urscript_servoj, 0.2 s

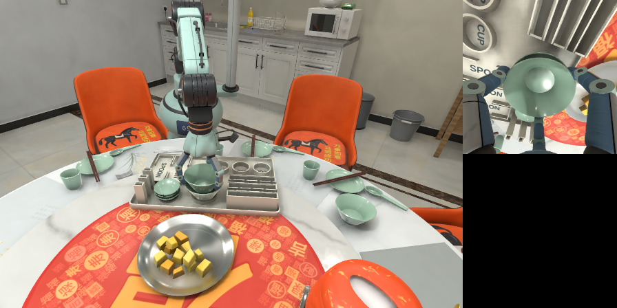R joints -3 42 64 -1 63 24, 611 35 119, 1 0 -100, 93 -36 1, 96, tips 0 -61 147, 47 25 147, -47 24 147. Torso joints 205. Base. Camera 1200 28 569, -83 12 -54, 13 99 2
servoj([-0.0570, 0.7417, 1.1128, -0.0123, 1.0998, 0.4262])
rq_move(83)
set_thumb([0.000, -0.061, 0.147])
set_index([0.047, 0.025, 0.147])
set_middle([-0.047, 0.024, 0.147])
set_torso([0.205])
set_base([0.000, 0.000, 0.0000])

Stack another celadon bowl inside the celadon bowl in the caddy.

servoj([-0.0571, 0.7397, 1.1117, -0.0124, 1.1027, 0.4263])
rq_move(68)
set_thumb([0.000, -0.066, 0.147])
set_index([0.051, 0.027, 0.147])
set_middle([-0.051, 0.027, 0.147])
set_base([0.000, 0.000, 0.0001])
